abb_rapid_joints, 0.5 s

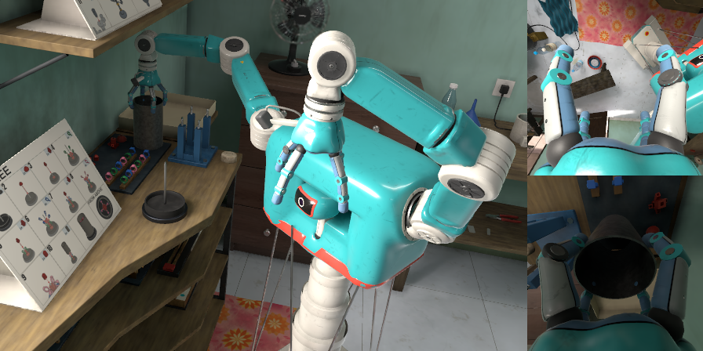R joints 73 131 -90 70 117 -88 56, 148 -780 990, 0 0 -100, -21 -98 0, 94, tips 0 -54 123, 53 0 123, 0 54 123, -54 0 123. L joints 140 56 -91 70 -47 115 -41, 413 202 1261, 0 0 -100, 0 -100 0, 126, tips 0 73 123, 73 0 123, 0 -73 123, -73 0 123. Torso joints 353. Base. Camera 976 662 1679, -61 -62 -49, -75 65 10
T_ROB_R: MoveAbsJ [72.9,131.1,-89.9,70.4,116.7,-87.6,55.9], vmax, fine, tool0;
T_ROB_R: g_MoveTo 94.3;
T_ROB_R: Set_thumb [0.0,-53.9,123.1];
T_ROB_R: Set_index [53.5,0.0,123.1];
T_ROB_R: Set_middle [0.0,53.8,123.0];
T_ROB_R: Set_ring [-54.1,0.0,122.9];
T_ROB_L: MoveAbsJ [140.2,56.4,-91.4,70.3,-47.0,115.1,-41.0], vmax, fine, tool0;
T_ROB_L: g_MoveTo 126.1;
T_ROB_L: Set_thumb [0.0,72.7,123.1];
T_ROB_L: Set_index [72.8,0.0,123.1];
T_ROB_L: Set_middle [0.0,-72.8,123.1];
T_ROB_L: Set_ring [-72.8,0.0,123.1];
Set_torso [353.2];
Set_base [0.0,0.0,0.0];

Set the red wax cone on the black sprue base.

T_ROB_R: MoveAbsJ [72.9,131.1,-90.9,71.1,117.0,-86.4,56.0], vmax, fine, tool0;
T_ROB_R: g_MoveTo 79.6;
T_ROB_R: Set_thumb [0.0,-27.1,119.9];
T_ROB_R: Set_index [11.9,0.0,113.9];
T_ROB_R: Set_middle [0.0,11.4,113.8];
T_ROB_R: Set_ring [-11.5,0.0,113.7];
T_ROB_L: MoveAbsJ [140.2,56.6,-91.4,70.5,-47.0,115.1,-41.0], vmax, fine, tool0;
